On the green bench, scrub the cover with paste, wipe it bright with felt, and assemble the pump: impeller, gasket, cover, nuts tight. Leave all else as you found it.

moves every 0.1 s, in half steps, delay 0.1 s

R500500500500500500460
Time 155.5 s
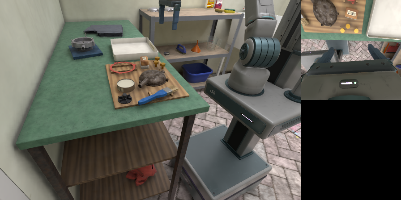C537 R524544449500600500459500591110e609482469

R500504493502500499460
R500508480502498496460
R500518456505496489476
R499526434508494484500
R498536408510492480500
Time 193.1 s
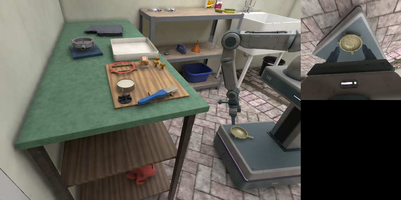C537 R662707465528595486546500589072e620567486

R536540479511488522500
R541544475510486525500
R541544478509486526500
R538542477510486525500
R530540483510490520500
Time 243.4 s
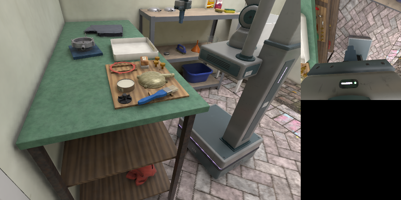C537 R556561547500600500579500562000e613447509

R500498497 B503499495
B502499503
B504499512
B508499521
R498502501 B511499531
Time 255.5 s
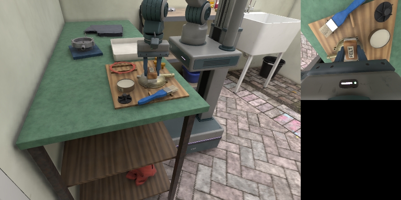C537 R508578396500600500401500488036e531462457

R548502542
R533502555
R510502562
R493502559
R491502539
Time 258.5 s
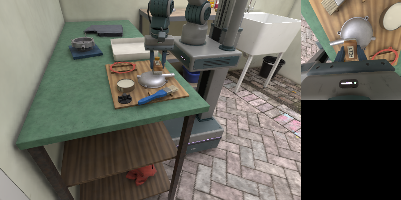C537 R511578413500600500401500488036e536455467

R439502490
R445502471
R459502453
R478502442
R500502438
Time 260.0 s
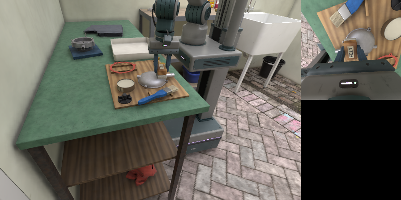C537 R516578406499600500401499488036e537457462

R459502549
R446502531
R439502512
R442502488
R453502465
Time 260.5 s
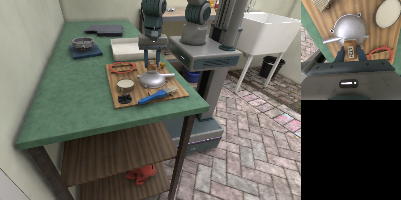C537 R505578414500600500401500488036e533456468

R472502451
R495502449
R513502456
R525502467
R532502479
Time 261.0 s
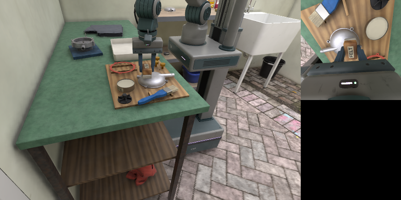C537 R502578403500600501401500488036e529460462

R531502495
R524502502
R512502503
hold
hold
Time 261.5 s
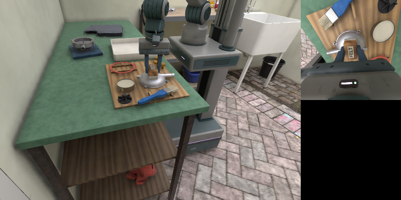C537 R507578402500600500401500488036e532460461

R501500502
R501498502
R500492503
R497486507
R495480524
R490478544
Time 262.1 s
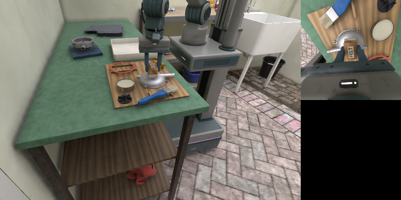C537 R507576403500600501401500488036e533459462

R483478572
R478482592
R475492609
R473504613
R476518604
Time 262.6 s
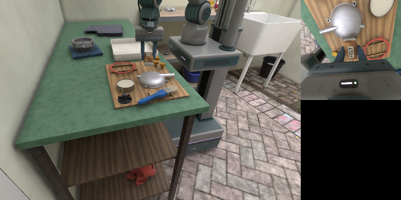C537 R502573425500600500401500488036e535452475

R479528584
R485536558
R491540536
R496540518
R499534506
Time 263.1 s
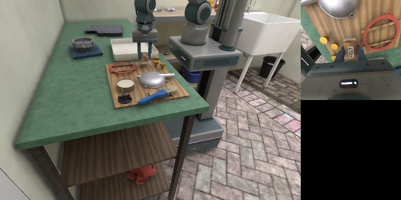C537 R498581441500600500401500488036e533451481

R500524500
R500514500
R500506500
hold
hold
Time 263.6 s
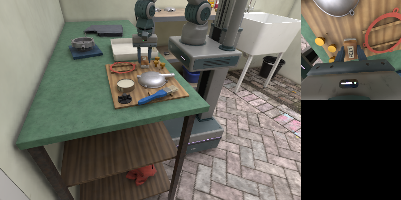C537 R498586442500600500401500488036e529454479

R500500500499500498516
hold
R500500500500500500500
hold
R500498500
R500492500
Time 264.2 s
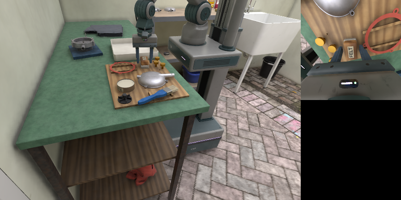C537 R498586441500600500401500488052e529454479

R500482500
R503470493502504499500
R507460483504508499493
R515456462512518499500
R522458442518528497500
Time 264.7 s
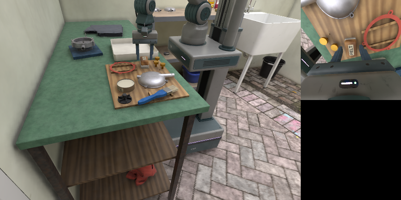C537 R498580440500600501400501491050e533452480

R529464420522540496500
R536472407526548496500
R541480399528550494500
R539486397529550492500
R539494400527550490500
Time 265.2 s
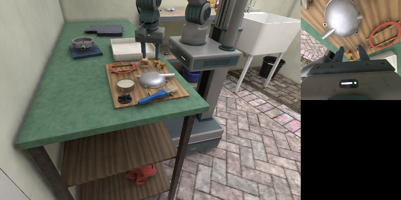C537 R506571420508598521404502526045e535456465

R542502401525550487500
R542508401524548485500
R540512402522548482500
R537512411520544483500
R534510424517538485500
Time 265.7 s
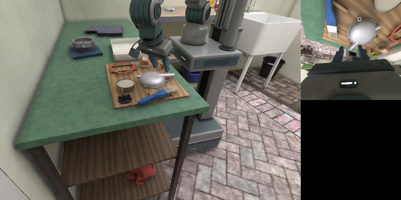C537 R517572394531588534424502565045e529475443

R525508445510526490500
R514506465505516494500
R505502484503508498500
hold
hold
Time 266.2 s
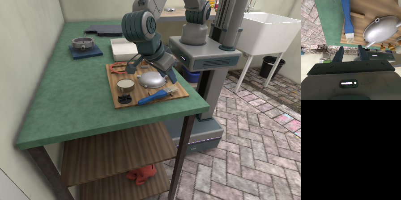C537 R522573381546582535440500580045e527487433

hold
hold
R500504500
R500510500499500498500
R498520501
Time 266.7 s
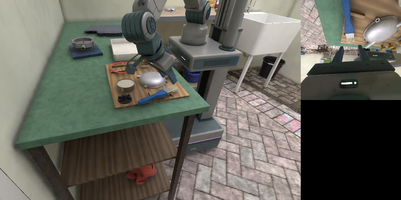C537 R522574381546582535440500580045e527488433

R497528500
R497536500
R500542500
R501540502
R500534500
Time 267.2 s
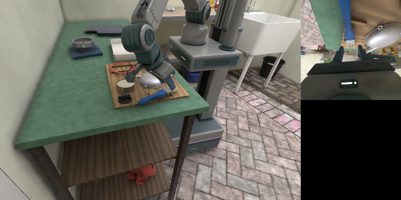C537 R522581381546582534440500580045e525492432

R500524500
R500516500
R500508500
hold
hold
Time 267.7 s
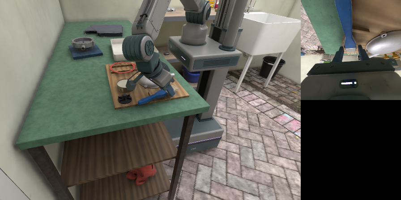C537 R522587381546582534440500580045e525495430

R500498500500500500460
R500498500500500500460
R500500500500500500460
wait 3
R500498503500500500490
R500498503500500500490
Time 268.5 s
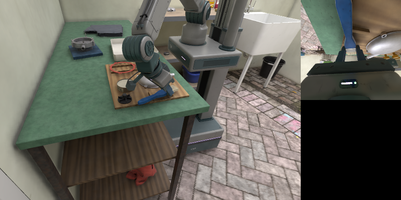C537 R522587381546582534440500580031e525495430

R500500500500500500490
hold
R500500500
hold
hold
hold
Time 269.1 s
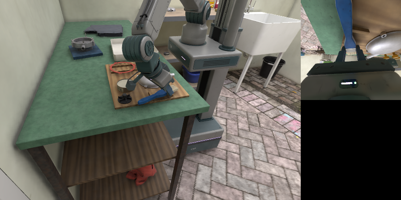C537 R522587381546582534440500580031e525495430

hold
R500494500498500501500
R498486501497500502500
R494474502493500507500
R484462502489500515500
R468454503480500527500
R453450507473500537500
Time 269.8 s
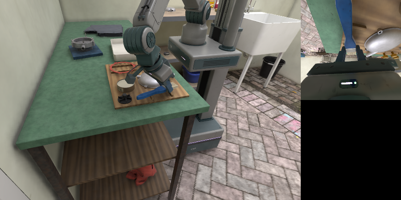C537 R520583381542586530440501580031e526489433

R433454509469500542500
R418462510467500546500
R408472512465500547500
R406478514465498547500
R410484516465498547500
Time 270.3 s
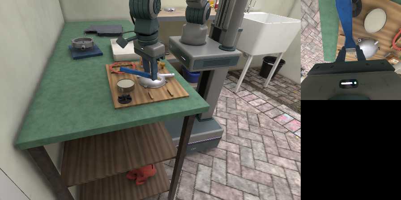C537 R503573383507600504440501580031e534468447

R416490514465500547500
R426494514465500547500
R435500512468500545500
R451506511473500537500
R466508507478500528500
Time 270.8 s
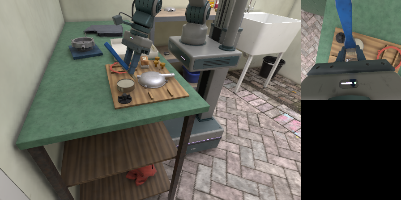C537 R482571387467591475439500580031e542460454

R482510506485500521500
R491508501492500513500
hold
R498502501
hold
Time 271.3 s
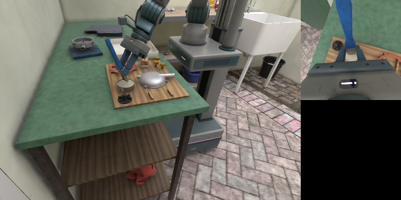C537 R478573388453581464439500579031e550461448

hold
hold
R498502501
R500508500
R500510500
R500510500
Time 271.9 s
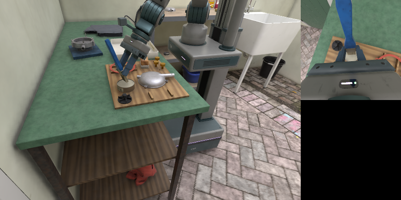C537 R477574388453581465439500580031e550461448

R500510500
R500510500
R500510500
R500510503498500501500
R500510503
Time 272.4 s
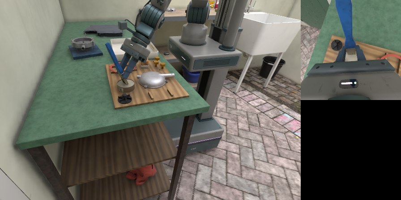C537 R478577388453581465440500580031e550463446

R500500500
hold
R500500500502500499500
hold
hold
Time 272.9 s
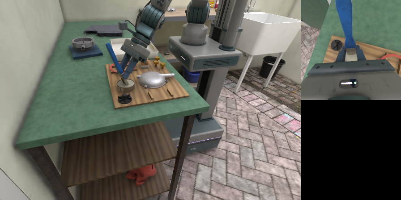C537 R478577388453581464440500580031e550463446

hold
R500490500
R502478503
R514470509
R531470519
R554478530
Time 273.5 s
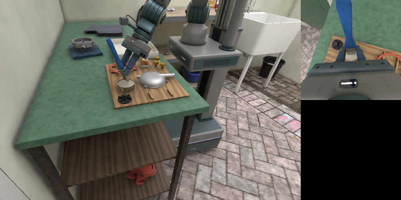C537 R479572389453581464439500580031e551461448

R571490540
R582498545
R582500545
R571504540499500498500
R558508532
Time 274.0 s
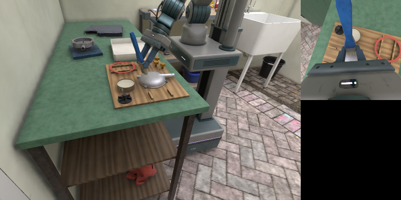C537 R498570400453581464439500580031e568455454

R539512524
R524508512
R510504507
hold
hold
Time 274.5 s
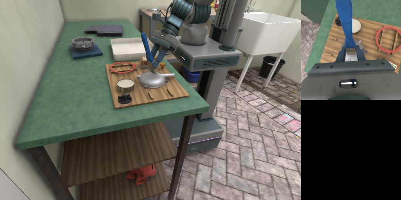C537 R506572404453581464439500580031e576454456

hold
R494504509
R484508526501500502500
R478512541
R477514546
R478516545
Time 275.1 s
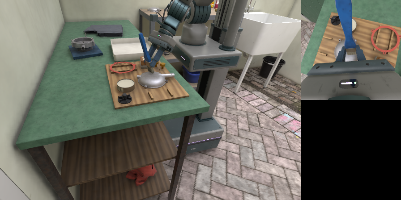C537 R502574410453581464439500580031e574454456

R480516541
R500516534
R530508518
R548504502
R543502494
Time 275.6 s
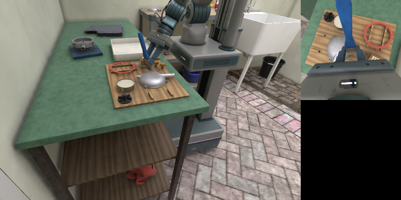C537 R503575418453580464439500580031e571453458

hold
R496500501
R474502504
R452502502
R443504489
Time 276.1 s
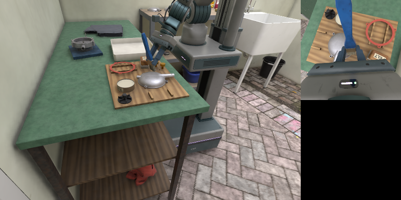C537 R504576418453581465439500580031e574453458

R444504477
R456502470
R473502473
hold
R505502504
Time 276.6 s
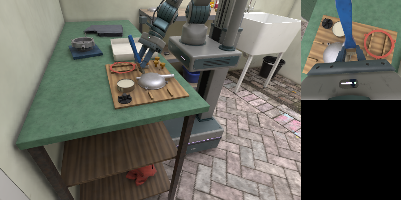C537 R493577412453581465440500580031e563455455

R520502518
R537502530
R550502528
R557500518
R552502504
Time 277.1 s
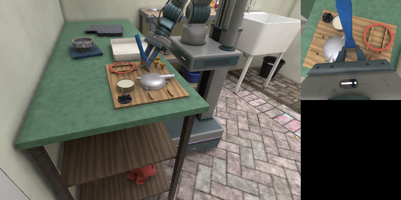C537 R501577417453581464439500580031e568454456

R539502496
R523502494
hold
hold
hold
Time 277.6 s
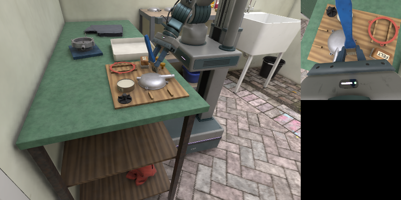C537 R508577417453581465439500580031e576454457

R500500500
R500494500
R500482500
R497480492
R492490479
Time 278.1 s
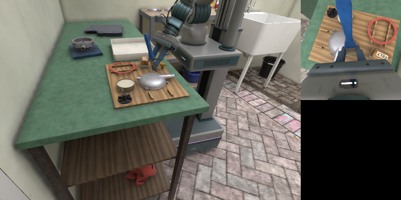C537 R508575417453581465439500580031e576453458

R487502475
R482506488
R474504502
R461504501
R453506490
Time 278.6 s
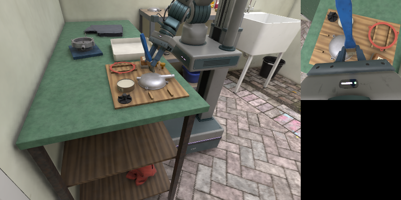C537 R503575413453581465439500580031e573453457

R452506478
R464506474
R477504475
R492504486
R503504500
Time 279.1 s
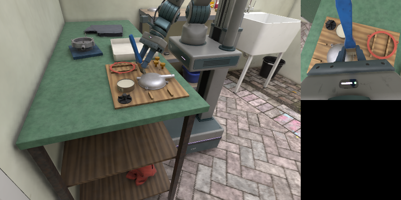C537 R494575408453581464440500580031e564455455

R517504517
R530504528
R542504527
R551504515
R548504505
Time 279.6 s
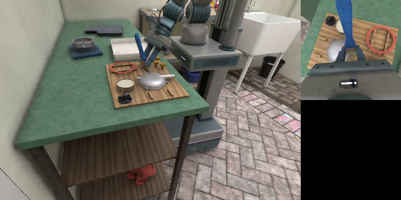C537 R501575413453580464440500580031e571453457

R536504499
R519502496
hold
hold
R500502500
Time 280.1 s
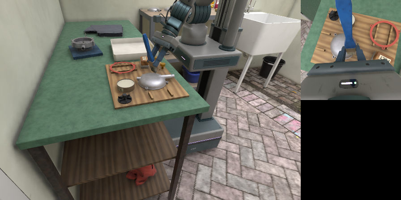C537 R506575413453581465439500580031e575453457

hold
R497502502
R486504505
R471504504499500498500
R457504499
R453504490
R456504477501500502500
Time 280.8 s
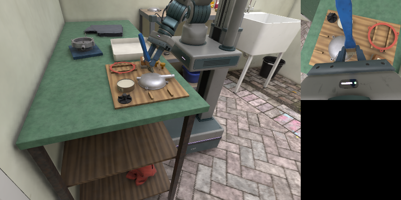C537 R501575413454581464439501579031e569453458

R466504473
R477504475
R491504487
R504504502
R517504517
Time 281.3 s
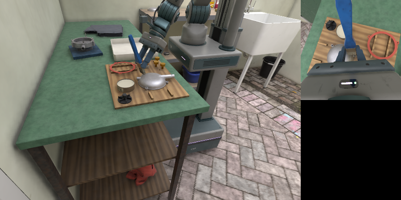C537 R494575408453581464439500580031e563455455

R530504528
R539504526
R547504518
R545502507
R534502500
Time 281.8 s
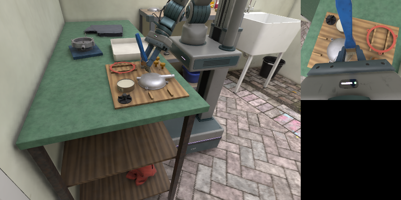C537 R501575413453581464439500580031e569453457

R516502498
R497504502
R478504501
R460504496
R453504487
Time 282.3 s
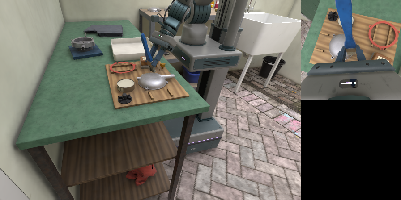C537 R504575414453581464439500579031e571453458

R454504477
R464504474
R478504476
hold
R503504500
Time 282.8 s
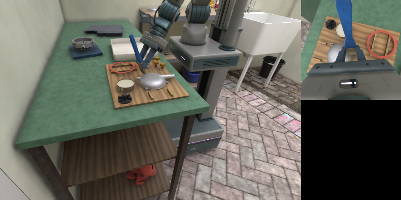C537 R494575409453581464440500580031e563454455

R513504515
R529504526
R542504527
R550504518
R545502507
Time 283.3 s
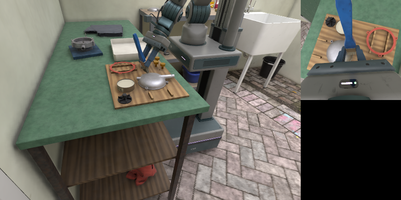C537 R499575413453581464440500580031e567453457

R533502501
hold
R496502501
R477504499
R460504496
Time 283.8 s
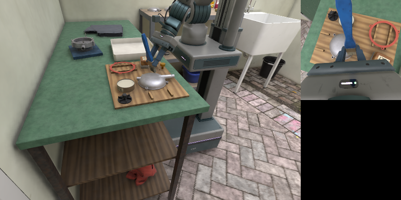C537 R505575414453581464439500579031e572453458

R455504488
R454504477
R468504476
R485504486
R496504495
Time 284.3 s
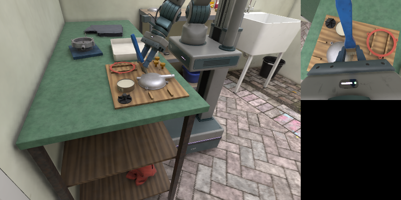C537 R495575410454581464440500580031e564454456

hold
hold
R504496495502500496500
R509488489507500493500
R516480478514500482500
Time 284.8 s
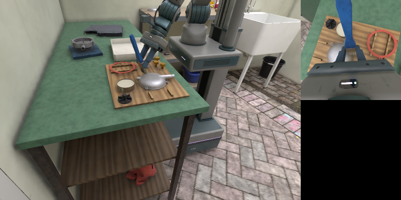C537 R495575409455582465440501580031e563454457

R523476471520500473500
R526480461527500466500
R534488455531500458500
R543498450536500451500
R545506450537500449500
